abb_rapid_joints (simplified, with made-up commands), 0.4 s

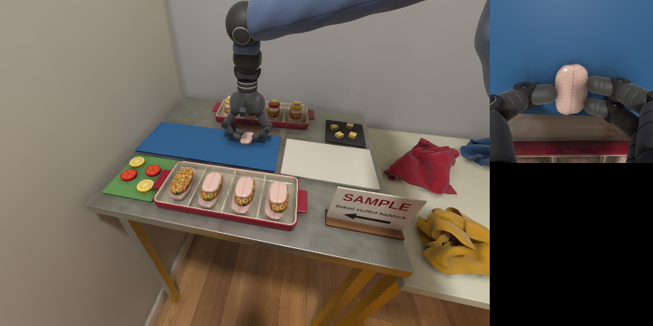R joints 118 19 -118 98 -69 24 93, 784 -40 17, -1 0 -100, 29 96 0, 33, tips 0 -29 158, 15 27 160, -15 27 160. Torso joints 531. Base. Head -2 41. Camera 141 -7 474, 75 -3 -67, -4 -100 0
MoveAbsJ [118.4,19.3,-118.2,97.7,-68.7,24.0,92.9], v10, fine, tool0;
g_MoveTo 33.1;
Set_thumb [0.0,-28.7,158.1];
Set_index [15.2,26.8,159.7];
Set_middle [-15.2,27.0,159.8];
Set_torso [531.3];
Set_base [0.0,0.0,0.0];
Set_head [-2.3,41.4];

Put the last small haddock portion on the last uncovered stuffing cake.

MoveAbsJ [118.5,19.3,-118.1,97.7,-68.8,24.2,92.8], v10, fine, tool0;
g_MoveTo 18.1;
Set_thumb [0.0,-24.7,157.1];
Set_index [15.2,24.1,158.8];
Set_middle [-15.2,23.4,158.8];
Set_base [0.0,0.1,0.0];
